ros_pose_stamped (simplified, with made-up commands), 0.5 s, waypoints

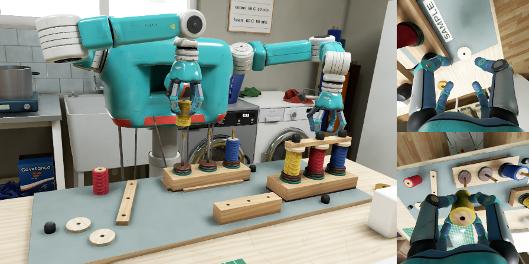R 350 -61 238, -1 -1 -100, 81 59 -1, 33, tips 0 -23 122, 22 0 123, 0 23 122, -24 0 122. L 380 410 155, -1 -1 -100, -94 -35 1, 60, tips 0 37 123, 37 0 123, 0 -36 123, -37 0 123. Base. Camera 1123 -358 422, -88 39 -28, 39 92 5
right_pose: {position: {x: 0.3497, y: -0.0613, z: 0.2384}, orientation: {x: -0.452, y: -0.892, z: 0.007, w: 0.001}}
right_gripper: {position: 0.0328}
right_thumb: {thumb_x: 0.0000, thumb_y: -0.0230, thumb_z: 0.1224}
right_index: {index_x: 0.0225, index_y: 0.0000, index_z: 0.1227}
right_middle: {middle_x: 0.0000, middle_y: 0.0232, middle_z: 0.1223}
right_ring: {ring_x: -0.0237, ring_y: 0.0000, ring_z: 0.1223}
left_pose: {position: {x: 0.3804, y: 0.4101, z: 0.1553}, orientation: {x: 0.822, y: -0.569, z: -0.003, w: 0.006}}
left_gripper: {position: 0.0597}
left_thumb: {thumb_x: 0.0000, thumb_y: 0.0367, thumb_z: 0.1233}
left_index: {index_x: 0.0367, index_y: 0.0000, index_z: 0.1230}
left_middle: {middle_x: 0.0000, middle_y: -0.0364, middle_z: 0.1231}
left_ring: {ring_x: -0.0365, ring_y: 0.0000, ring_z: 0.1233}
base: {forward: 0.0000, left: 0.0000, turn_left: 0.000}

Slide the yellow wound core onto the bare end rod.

right_pose: {position: {x: 0.3510, y: -0.0549, z: 0.2381}, orientation: {x: -0.452, y: -0.892, z: 0.005, w: 0.001}}
right_gripper: {position: 0.0178}
right_thumb: {thumb_x: 0.0000, thumb_y: -0.0086, thumb_z: 0.1154}
right_index: {index_x: 0.0003, index_y: 0.0000, index_z: 0.1116}
right_middle: {middle_x: 0.0000, middle_y: 0.0031, middle_z: 0.1123}
right_ring: {ring_x: -0.0035, ring_y: 0.0000, ring_z: 0.1122}
left_pose: {position: {x: 0.3802, y: 0.4098, z: 0.1555}, orientation: {x: 0.822, y: -0.569, z: -0.003, w: 0.006}}
left_gripper: {position: 0.0599}
left_thumb: {thumb_x: 0.0000, thumb_y: 0.0362, thumb_z: 0.1235}
left_index: {index_x: 0.0365, index_y: 0.0000, index_z: 0.1229}
left_middle: {middle_x: 0.0000, middle_y: -0.0365, middle_z: 0.1230}
left_ring: {ring_x: -0.0366, ring_y: 0.0000, ring_z: 0.1233}
base: {forward: 0.0002, left: 0.0000, turn_left: 0.000}
